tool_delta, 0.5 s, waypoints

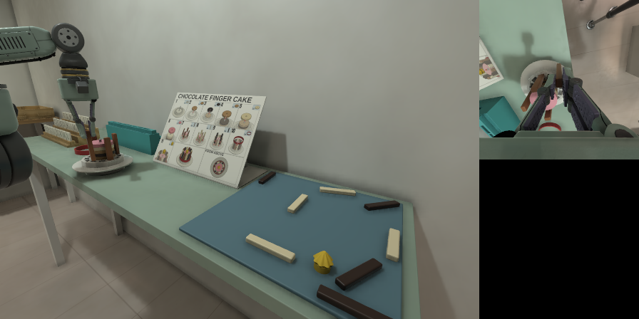R -454 136 655, 1 100 0, -75 0 -67, 11. Base. Camera 295, 1 32 95, 100 -2 0

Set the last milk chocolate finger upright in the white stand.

R433521500499500473498 B500500500
